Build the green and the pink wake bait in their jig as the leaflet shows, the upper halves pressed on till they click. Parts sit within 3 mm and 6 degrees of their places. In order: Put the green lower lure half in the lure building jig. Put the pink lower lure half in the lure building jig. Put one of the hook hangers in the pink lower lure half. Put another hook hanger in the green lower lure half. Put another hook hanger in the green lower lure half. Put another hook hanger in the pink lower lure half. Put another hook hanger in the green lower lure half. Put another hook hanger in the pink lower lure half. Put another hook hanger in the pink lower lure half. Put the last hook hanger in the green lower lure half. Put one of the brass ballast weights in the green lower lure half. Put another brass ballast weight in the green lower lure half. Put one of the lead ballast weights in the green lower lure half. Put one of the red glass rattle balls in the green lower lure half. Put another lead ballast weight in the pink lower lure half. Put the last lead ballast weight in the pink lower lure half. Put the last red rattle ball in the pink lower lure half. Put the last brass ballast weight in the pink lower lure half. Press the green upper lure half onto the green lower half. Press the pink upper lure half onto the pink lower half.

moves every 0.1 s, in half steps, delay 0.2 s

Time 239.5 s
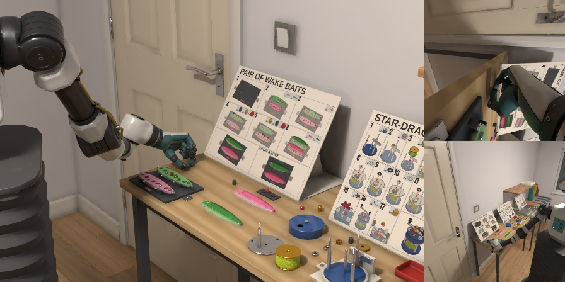C522 R483708712566567467545500590004t518532606i519559608m507544565r490543558l479541553e429648631

Ri499502500m500500506r500498504
Rm500500506r500500502l501498503
R498490498m500500505r500500502l501498503
R498484498t500501501m500500504r500500502l500498503
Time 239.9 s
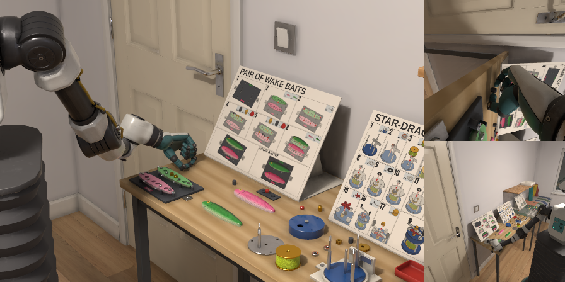C522 R483708712566567467544500590008t517530606i518563608m507544569r490541561l478541555e429648631

R500480498m500500502l500500503
R500482498m500500501r500500502
R498488498r500500502
hold
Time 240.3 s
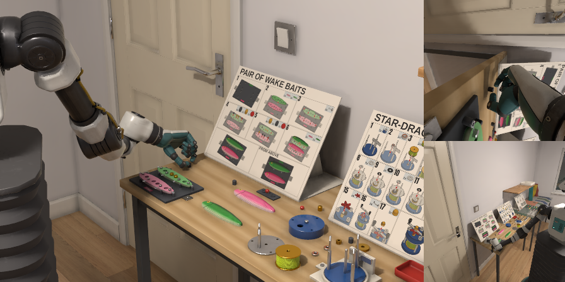C522 R483705712567567467544500590008t518531607i518563608m507544574r490541563l479539559e429649630

Rr500499502
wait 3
R498496500
hold
hold
